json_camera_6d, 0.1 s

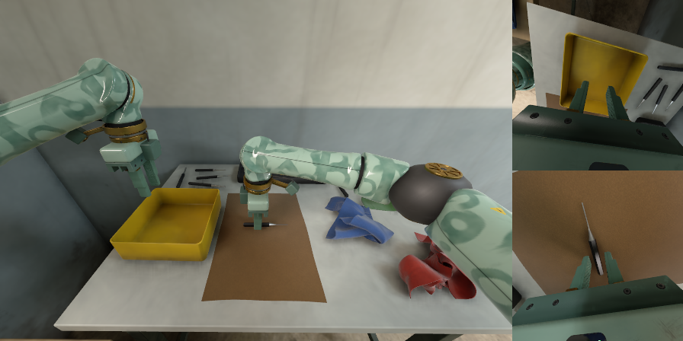R 5 143 488, 0 85 53, 0 53 -85, 26. L -253 37 406, -1 85 52, 0 -52 85, 33. Base. Head 0 32. Camera 1244, 0 -85 -52
{"right": {"position": [0.005, 0.143, 0.488], "rotation": [1.000, 0.000, 0.001, 0.001, 0.532, -0.846], "gripper": 0.026}, "left": {"position": [-0.253, 0.037, 0.406], "rotation": [-1.000, -0.004, -0.006, -0.003, -0.524, 0.852], "gripper": 0.033}, "base": [0.000, 0.000, 0.000], "head": [0.000, 0.551]}

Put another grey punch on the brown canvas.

{"right": {"position": [0.008, 0.123, 0.476], "rotation": [0.999, -0.025, 0.043, 0.049, 0.531, -0.846], "gripper": 0.029}, "left": {"position": [-0.253, 0.037, 0.406], "rotation": [-1.000, -0.004, -0.006, -0.003, -0.524, 0.852], "gripper": 0.033}, "base": [0.000, 0.000, 0.000], "head": [-0.002, 0.551]}
